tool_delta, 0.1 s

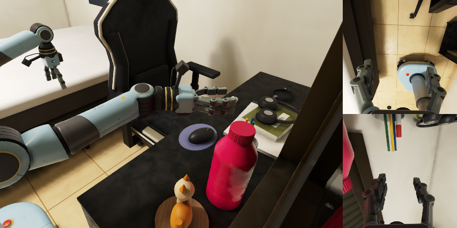R 162 297 491, 100 0 8, -8 -1 100, 60. L -512 479 876, 0 100 0, 73 0 -68, 104. Camera 536, 2 59 81, 100 -3 0

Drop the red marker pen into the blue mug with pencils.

R494501485500499500500 L500500500500500500500
